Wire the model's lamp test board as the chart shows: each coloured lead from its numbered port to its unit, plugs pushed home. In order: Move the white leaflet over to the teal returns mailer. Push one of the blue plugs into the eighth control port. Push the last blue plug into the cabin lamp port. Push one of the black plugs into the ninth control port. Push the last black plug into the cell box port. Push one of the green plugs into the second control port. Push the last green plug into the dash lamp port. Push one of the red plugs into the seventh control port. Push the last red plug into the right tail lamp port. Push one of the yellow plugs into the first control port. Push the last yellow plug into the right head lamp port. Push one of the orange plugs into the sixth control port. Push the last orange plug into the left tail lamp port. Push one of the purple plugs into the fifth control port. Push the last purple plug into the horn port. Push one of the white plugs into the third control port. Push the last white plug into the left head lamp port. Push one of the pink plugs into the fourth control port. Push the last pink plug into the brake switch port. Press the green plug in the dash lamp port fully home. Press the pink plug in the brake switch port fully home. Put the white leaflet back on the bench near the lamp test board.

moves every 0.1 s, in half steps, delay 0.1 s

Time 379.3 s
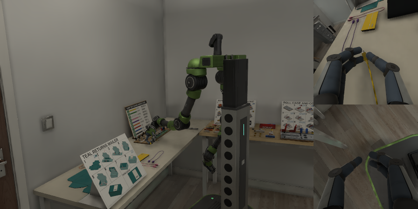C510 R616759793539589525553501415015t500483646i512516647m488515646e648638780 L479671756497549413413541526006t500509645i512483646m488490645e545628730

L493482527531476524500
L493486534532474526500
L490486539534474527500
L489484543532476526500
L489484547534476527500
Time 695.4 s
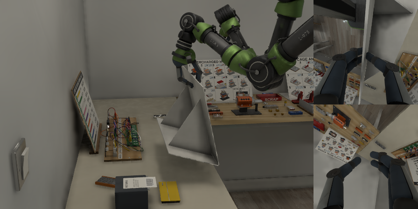C516 R578568738487583554431531435021t500480646i512518646m488519647e613589651 L532589627532595503406532490000t500506644i512492646m488492646e588564571

B501438500
B501439499
B501440500
L503496498 B501443500
B501445500
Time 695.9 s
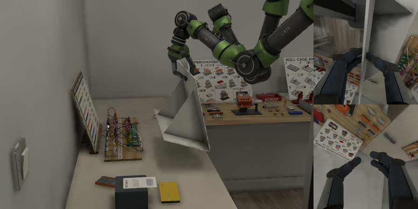C516 R575568770487583554431531435021t500480646i512518646m488519647e610589683 L529589658532595503406532490000t500506644i512492646m488492646e585564603

B501447499
Lt500487494m500515492 B501449499
B501452500
B501455500
B500458500
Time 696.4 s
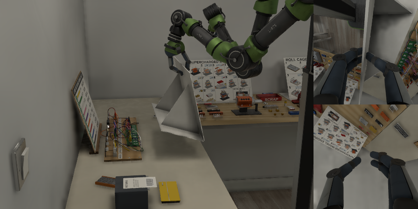C516 R572568797488583554431531435021t500480646i512518646m488519647e607589710 L526589685532595503406532490000t500507644i512492646m488492646e582564630

B500460500
B501463500
B501466500
B501470500
B500473500
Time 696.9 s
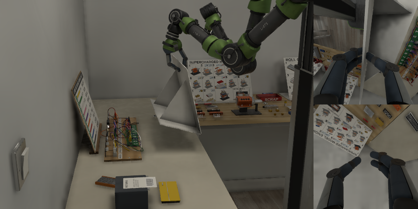C516 R571568817488583554431531435021t500480646i512518646m488519647e605589729 L524589705532595503406532490000t500507644i512492646m488492646e580564650

B500477500
B500480500
B501484500
B500487500
B500491500
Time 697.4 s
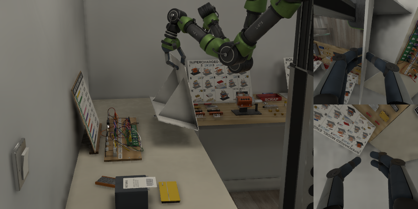C516 R570568828488583554431531435021t500480646i512518646m488519647e604589741 L523588717532595503406532490000t500507644i512492646m488492646e579564661

B500494500
hold
hold
hold
hold
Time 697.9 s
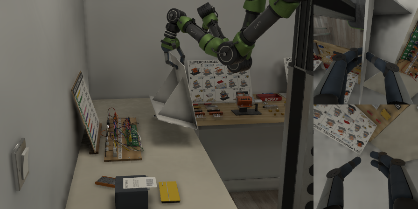C516 R569568831488583554431531435021t500480646i512518646m488519647e604589744 L523589719532595503406532490000t500507644i512492646m488492646e579564664

hold
L506498501
L516498505500502500500
L526502508500504500500
L526522508
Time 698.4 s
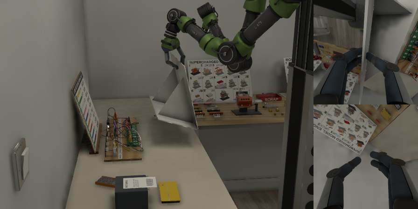C516 R569568831488583554431531435021t500480646i512518646m488519647e604589744 L523589720532595503406532490000t500507644i512492646m488492646e579564664

L518548504500504500500
L510568500
L504576499
L503580498
L503578498
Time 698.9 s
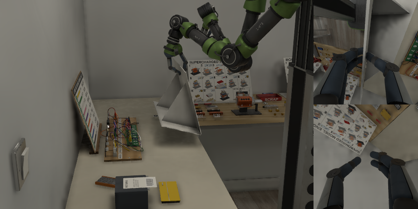C516 R569568830488583554431531435021t500480646i512518646m488519647e604589744 L526598721533595502406533492000t500507644i512492646m488492646e582567663

L503566498
L500550497
L488534497
L469522495
L456516495
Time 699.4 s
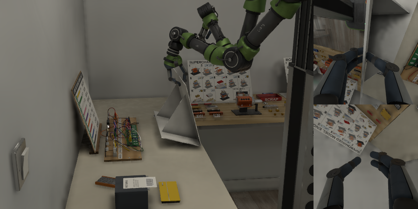C516 R569568831488583554431531435021t500480646i512518646m488519647e604589744 L526611721533594502406533492000t500507644i512492646m488492646e584569661

L451514494
L450514493
L451516494
L452518493
L452522493
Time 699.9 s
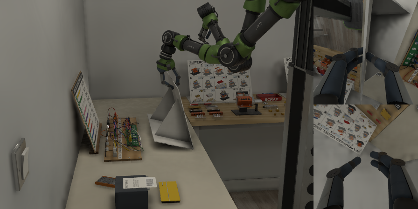C516 R569568831488583554431531435021t500480646i512518646m488519647e604589744 L516614720533594502406533492000t500507644i512492646m488492646e578565662

L452526493
L455528493
L468524494
hold
hold
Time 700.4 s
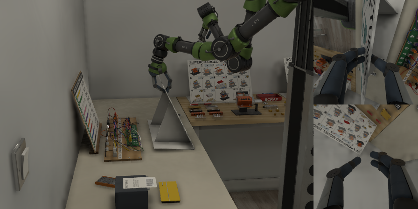C516 R569568830488583554431531435021t500480646i512518646m488519647e604589744 L507619719533594502406533492000t500507644i512492646m488493645e572558664

hold
hold
hold
Lt500489495i500510495m500510495
Lt500496499i500503499m500504499
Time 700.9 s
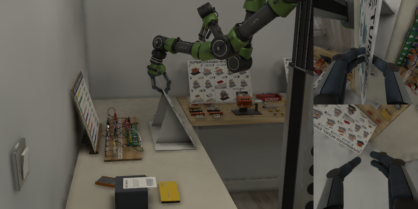C516 R569568831488583554431531435021t500480646i512518646m488519647e604589744 L506620719533594502406533492000t500508644i512492646m488493645e571558664

Lt500501500i500499500m500499500
Lt500502500i500498500m500498500
L503498498t500503500i500497500m500497500
Lt500503499i500496500m500496500
Lt500513500i500488501m500487501
Lt500521500i500480501m500479501
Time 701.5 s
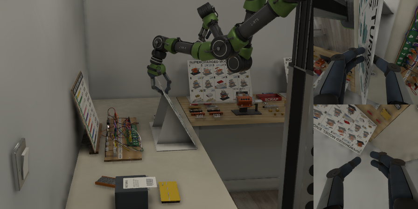C516 R569568830488583554431531435021t500480646i512518646m488519647e604589744 L506620719533595502406533492005t500512645i512489646m488490646e571558664

Lt500527501i500474501m500473501
Lt500521500i500479500m500479500
Lt500512500
hold
hold
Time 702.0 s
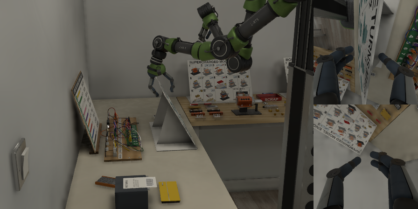C516 R569568831488583554431531435021t500480646i512518646m488519647e604589744 L506620719533595502406533492062t500541646i512462647m488461647e571558664

Lm500499500
Li500499500
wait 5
L502496499
L496480498
L489460498
L483442498
L482436496
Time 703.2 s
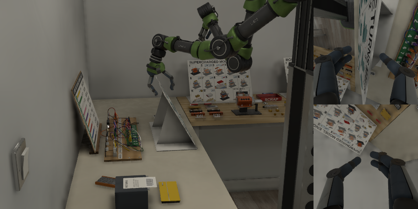C516 R569568831488583554431531435021t500480646i512518646m488519647e604589744 L505617719532595502406533492065t500542646i512459647m488460647e571557664

L481434494
L481434494
L479434495
L486434495
L512438486
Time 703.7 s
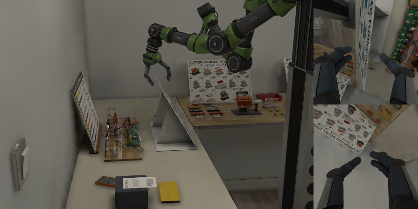C516 R569568830488583554431531435021t500480646i512518646m488519647e604589744 L500604719532595502406532492065t500542646i512459647m488460647e567553665

L542440476
L566444468
L577446463
L581446462
L577448463
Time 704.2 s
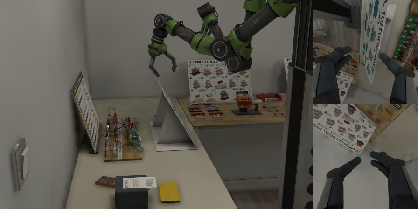C516 R569568830488583554431531435021t500480646i512518646m488519647e604589744 L509593714532595503406532492065t500542646i512459647m488459647e571559662

L557462473
L534478482
hold
hold
hold
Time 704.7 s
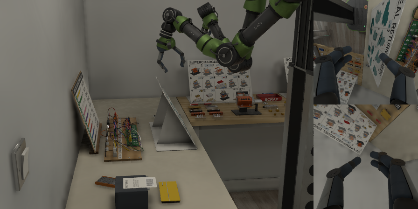C516 R569568831488583554431531435021t500480646i512518646m488519647e604589744 L517587710532595503406532492065t500542646i512459647m488459647e576565660

hold
hold
hold
hold
hold
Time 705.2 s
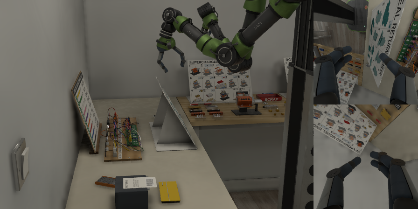C516 R569568830488583554431531435021t500480646i512518646m488519647e604589744 L518587710533595502406533492065t500542646i512459647m488459647e576565660

hold
hold
hold
hold
hold
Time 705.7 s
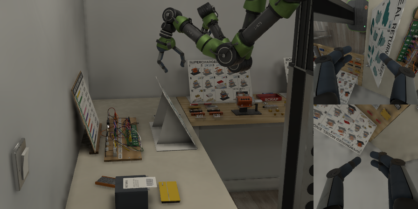C516 R569568830488583554431531435021t500480646i512518646m488519647e604589744 L517587710533595502406533492065t500542646i512459647m488459647e576565660

done
